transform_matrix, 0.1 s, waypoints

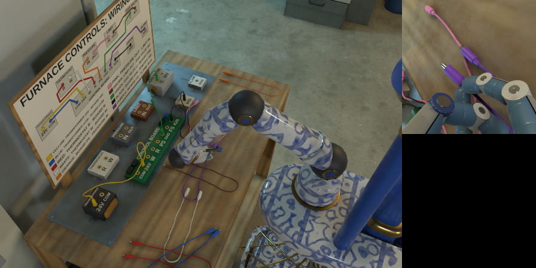R 482 -45 876, -5 -75 -65, 7 65 -76, 13, tips 0 28 102, 5 -2 141, -9 -3 143. Base. Camera 127 798 2071, 26 -58 -77, -91 -42 1
matrix: -0.996 0.066 -0.054 0.482 0.084 0.651 -0.754 -0.045 -0.014 -0.756 -0.654 0.876; gripper: 0.013; thumb: 0.000 0.028 0.102; index: 0.005 -0.002 0.141; middle: -0.009 -0.003 0.143
base: 0.000 0.000 0.000

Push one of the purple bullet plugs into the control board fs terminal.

matrix: -0.997 0.064 0.048 0.508 0.013 0.722 -0.692 -0.049 -0.079 -0.689 -0.720 0.915; gripper: 0.019; thumb: 0.000 0.028 0.103; index: -0.014 -0.006 0.128; middle: 0.008 -0.005 0.134
